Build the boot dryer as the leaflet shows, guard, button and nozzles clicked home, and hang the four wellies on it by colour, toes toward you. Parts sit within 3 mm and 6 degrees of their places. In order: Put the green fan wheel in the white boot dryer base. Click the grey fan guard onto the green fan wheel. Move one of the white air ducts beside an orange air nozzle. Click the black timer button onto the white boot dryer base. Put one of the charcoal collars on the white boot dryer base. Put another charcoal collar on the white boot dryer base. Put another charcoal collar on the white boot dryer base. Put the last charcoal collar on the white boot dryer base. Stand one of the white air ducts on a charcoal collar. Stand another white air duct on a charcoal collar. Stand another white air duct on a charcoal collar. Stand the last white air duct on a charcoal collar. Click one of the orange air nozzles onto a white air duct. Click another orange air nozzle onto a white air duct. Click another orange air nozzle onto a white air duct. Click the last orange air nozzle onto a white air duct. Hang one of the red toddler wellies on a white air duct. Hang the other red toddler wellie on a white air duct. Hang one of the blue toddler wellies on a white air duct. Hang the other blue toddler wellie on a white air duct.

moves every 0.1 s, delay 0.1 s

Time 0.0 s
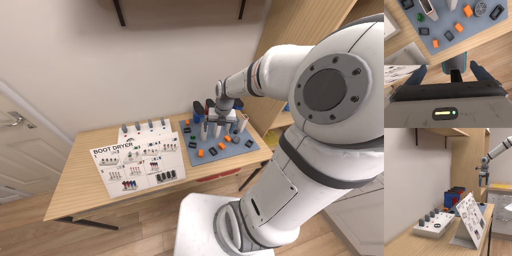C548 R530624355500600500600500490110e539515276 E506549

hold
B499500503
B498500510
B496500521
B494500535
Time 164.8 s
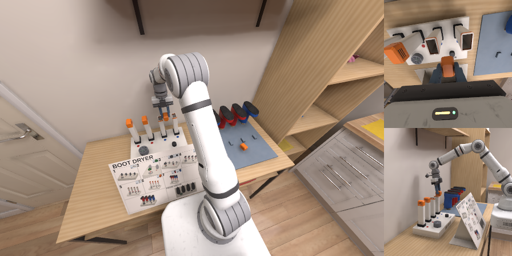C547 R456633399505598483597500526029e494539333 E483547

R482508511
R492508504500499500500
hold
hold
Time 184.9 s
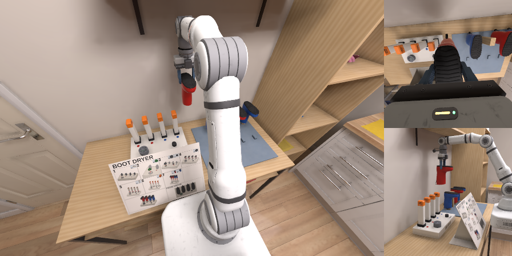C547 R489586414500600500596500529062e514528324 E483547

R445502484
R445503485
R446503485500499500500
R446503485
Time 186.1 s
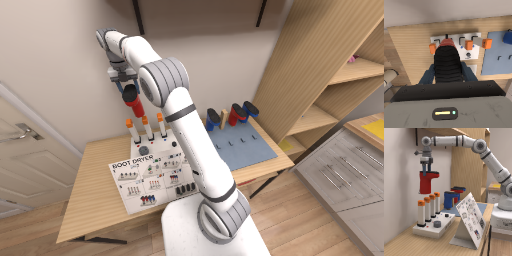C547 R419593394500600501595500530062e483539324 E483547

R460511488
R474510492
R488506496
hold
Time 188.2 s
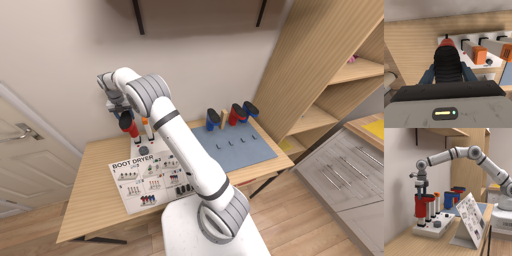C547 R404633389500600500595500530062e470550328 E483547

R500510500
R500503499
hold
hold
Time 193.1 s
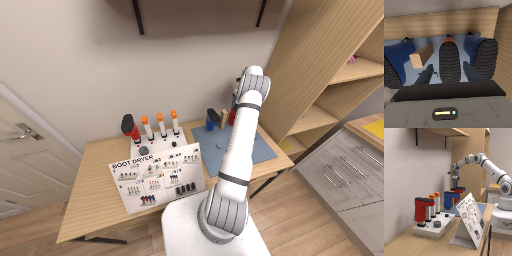C547 R582645441499600500595500530075e553562355 E483547

hold
hold
R500506500499501500500
R499513500
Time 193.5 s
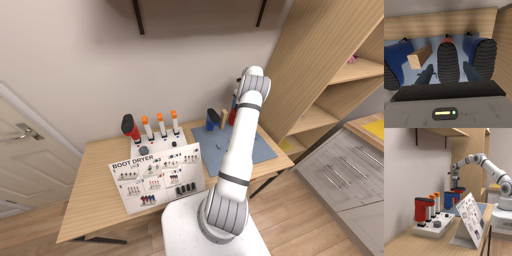C547 R582646441500600501595500530075e553562355 E483547

R499518500
R499518500
R500516500
R500514499
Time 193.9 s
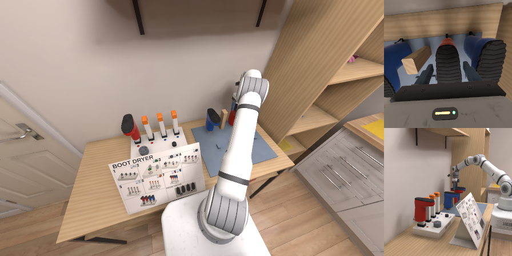C547 R582653441500600500596500529075e554565357 E483547

R500508499
hold
hold
R500500500500500500478
hold
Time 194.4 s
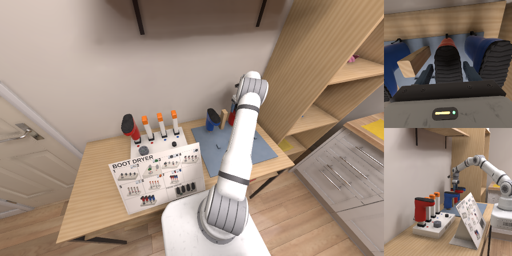C547 R582656441500600500596500529075e554566358 E483547

hold
hold
hold
hold
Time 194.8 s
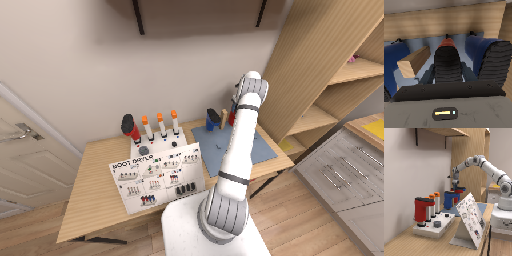C547 R582656441500600500596500529062e554566358 E483547

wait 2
R500486500
R500471500
R500455500
R500447499
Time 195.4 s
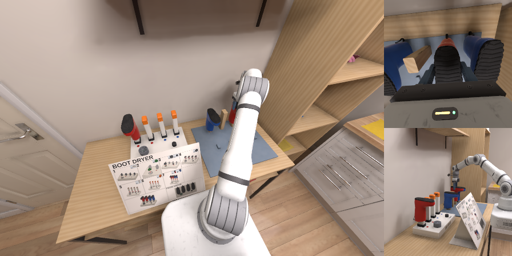C547 R582649441500600500596500529062e554564356 E483547

R500442500
R500442500
R500443500
R498444499
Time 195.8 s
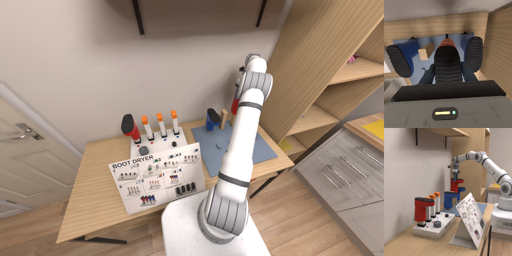C547 R582624441500600500596500529062e552558353 E483547

R488448496
R475454493
R462463490
R453474487
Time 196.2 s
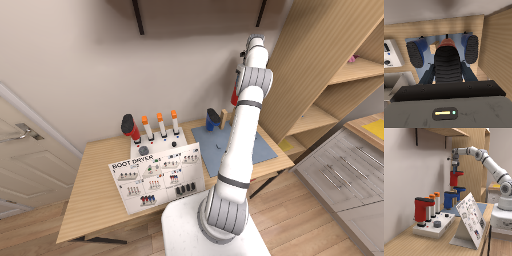C547 R575603439500600500596500529062e549554351 E483547

R448483485
R446489484
R446492484
R446494484
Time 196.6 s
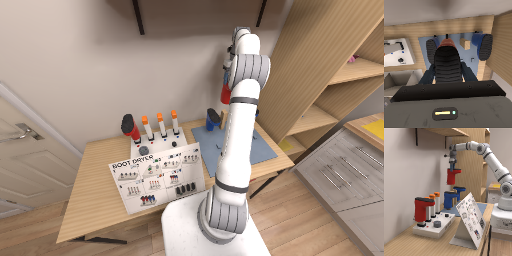C547 R553597433500600500596500529062e538541342 E483547

R446494485
R445494485
R445494485
R446494484
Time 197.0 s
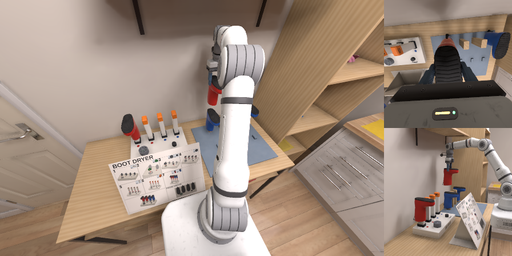C547 R529595426500600500596500529062e528534334 E483547

R446494484
R446493485
R446494485
R446494485
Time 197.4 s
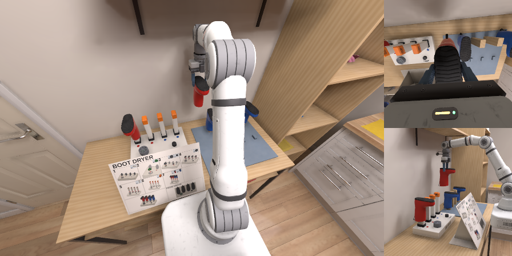C547 R506592420500600500596500529062e520530328 E483547

R446494485
R446494485
R445494485
R445494484
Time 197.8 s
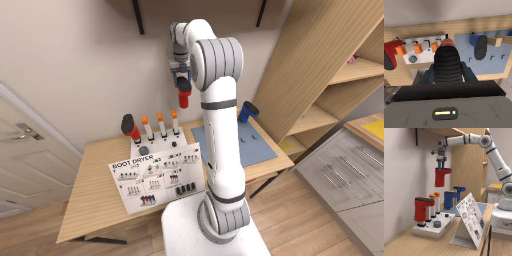C547 R483590413500600500596500529062e511529324 E483547

R446494484500499500500
R446494485
R446495485
R446495485
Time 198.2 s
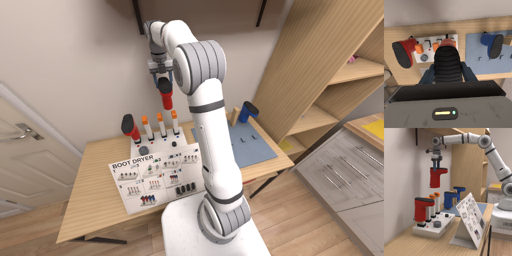C547 R459588407501600501595499530062e502530323 E483547

R446496485
R446500484
R449509486
R455518487
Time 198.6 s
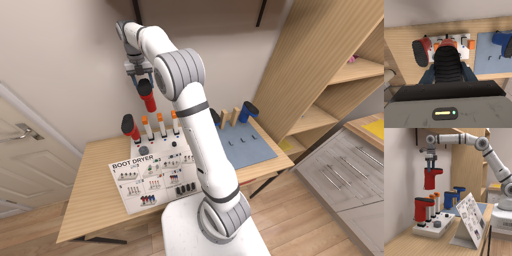C547 R436588400501600501595499530062e492534324 E483547

R470523491
R486522496
R497513498
R500504500
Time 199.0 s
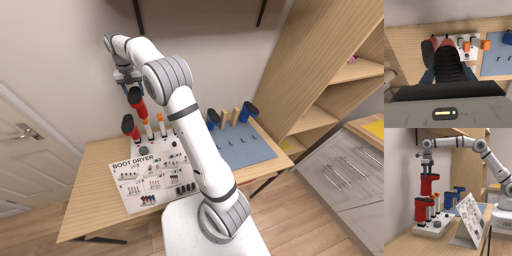C547 R425597397500600501595499530062e485538325 E483547

hold
hold
hold
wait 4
R501505499499499500500
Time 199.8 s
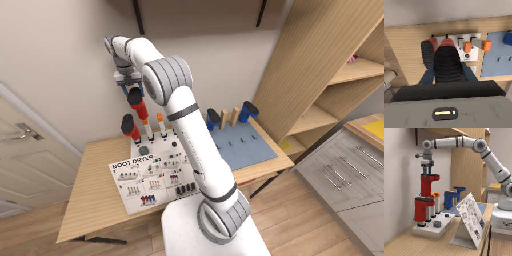C547 R425597397500600500595500530062e485538325 E483547

R502512498
R501515499
R500514499
R500521499
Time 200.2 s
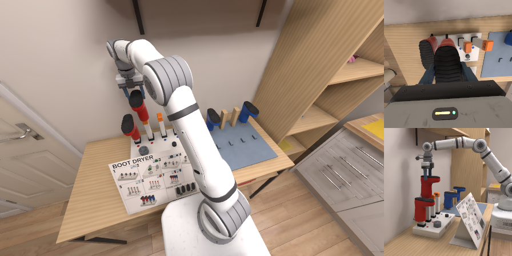C547 R426602396500600500595500531062e485538325 E483547

R500531499
R500539500
R500543500
R501545500
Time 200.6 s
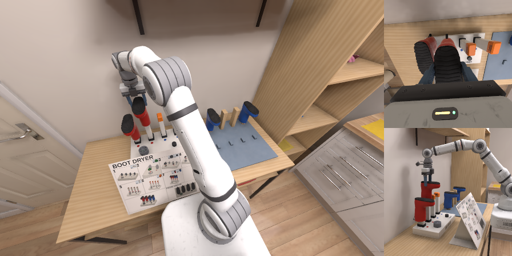C547 R426614396500600500595500531062e484539326 E483547

R501544500
R500538499
R500531499
R500520500
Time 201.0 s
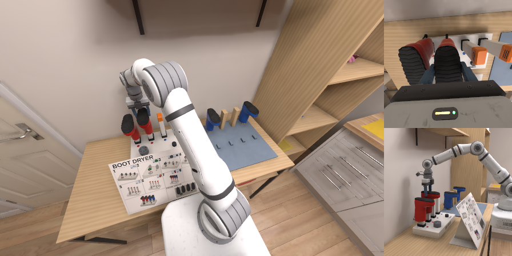C547 R426633396500600500595500531062e482542329 E483547

R501511500
hold
hold
hold
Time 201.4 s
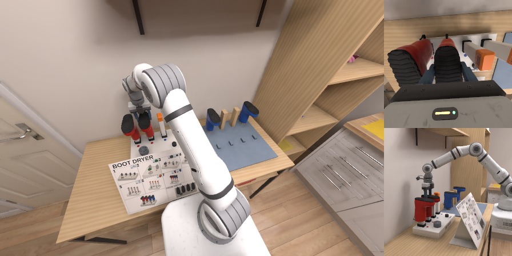C547 R426639396500600500595500531062e480544330 E483547

R500500500500500500513
hold
R500500499
hold
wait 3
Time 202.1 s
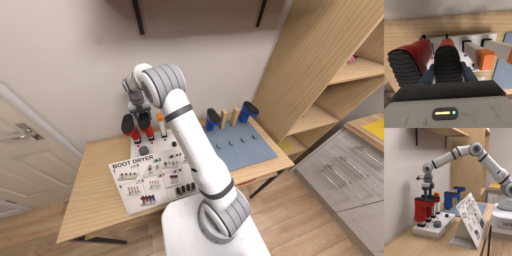C547 R426639396500600500595500531066e481544330 E483547

hold
hold
hold
R500487500
R501473500
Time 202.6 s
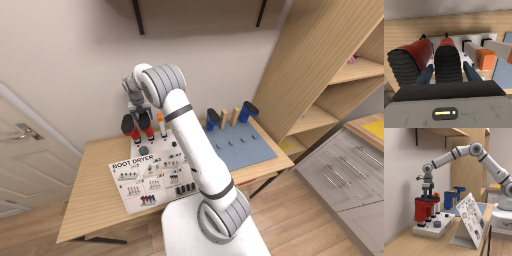C547 R426639396500600500595500531075e480544330 E483547

R508464502
R517464504
R531472509
R545483512
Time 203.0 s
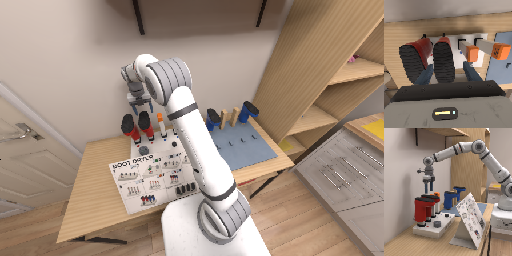C547 R430624398500600500595500531075e484540327 E483547

R553493514
R555499514
R554502514
R554504515
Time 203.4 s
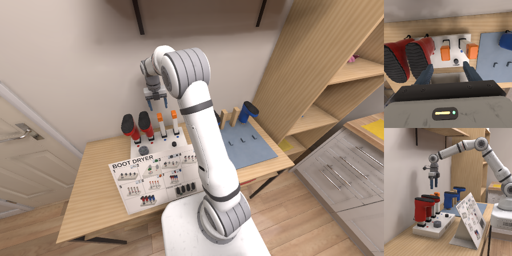C547 R453622404500600500595500531075e495534327 E483547

R554506515
R554508514501501500500
R553509514
R553510514
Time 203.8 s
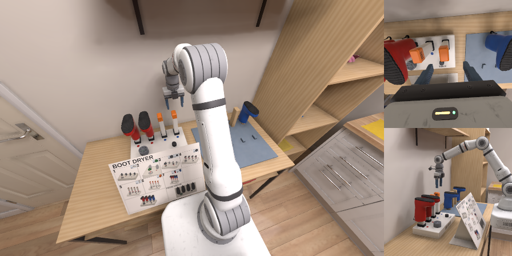C547 R476625410499600500595501530075e505532328 E483547

R553512514
R553514514
R553515514
R552516514
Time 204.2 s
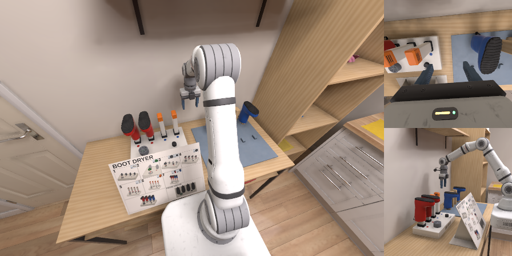C547 R498630416499600500595501530075e514533332 E483547

R551518514
R551519514
R550520514
R547520513
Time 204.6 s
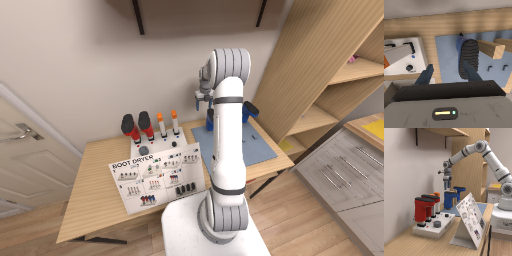C547 R520638423499600500595500530075e522537338 E483547

R536519510
R524516506
R512510502
hold
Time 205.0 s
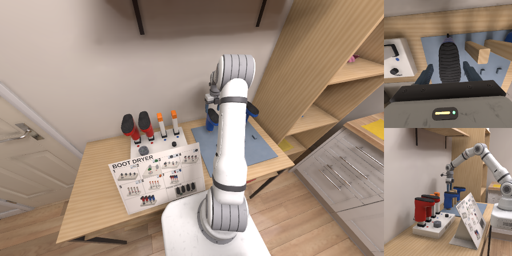C547 R534645426499600500595500530075e529542344 E483547

hold
hold
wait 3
R499500500
hold
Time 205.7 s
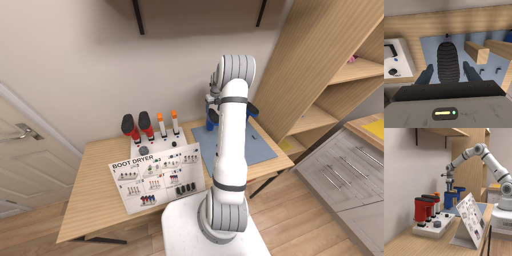C547 R534646426500600501595500530075e530542344 E483547

hold
hold
R500506500500501500500
R500513500
R500518500500501500500
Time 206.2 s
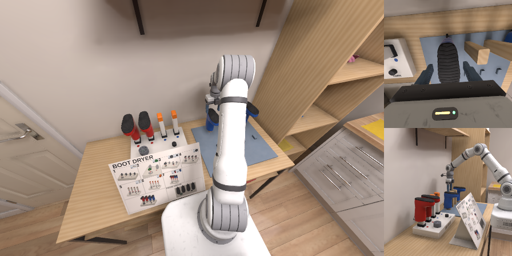C547 R534647427500600501596500529075e530543345 E483547

R500518500
R500516499
R500513500
R500508500
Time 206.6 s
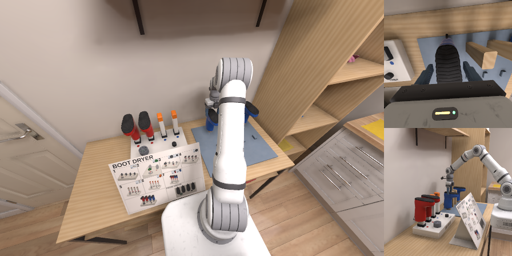C547 R534654426500600501596500529075e530545347 E483547

hold
hold
R500499500500500500478
hold
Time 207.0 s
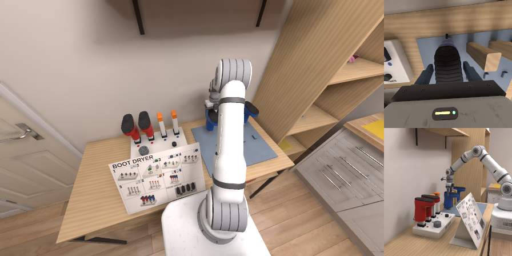C547 R534656426500600501596500529075e530546348 E483547

hold
hold
R500500500
hold
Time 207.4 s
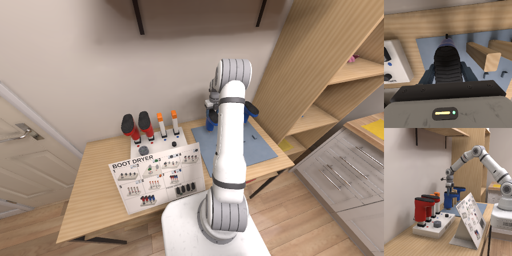C547 R534656426500600501596500529062e530546348 E483547

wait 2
R500487500
R500472499
R500456499
R500448499
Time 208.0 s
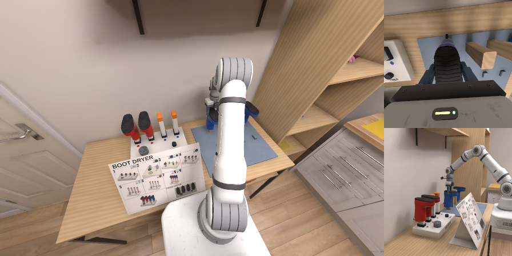C547 R534651426500600500596500529062e530544346 E483547

R500443500
R500442500
R500442500
R499443499
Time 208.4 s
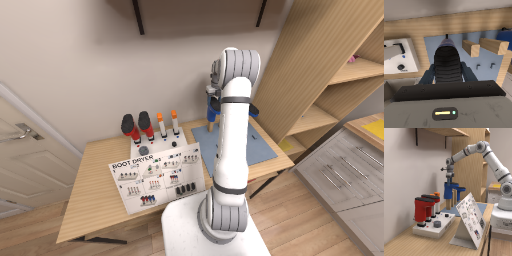C547 R534628426500600501596500529062e529537338 E483547

R492446498
R483448496
R471456493
R460464489
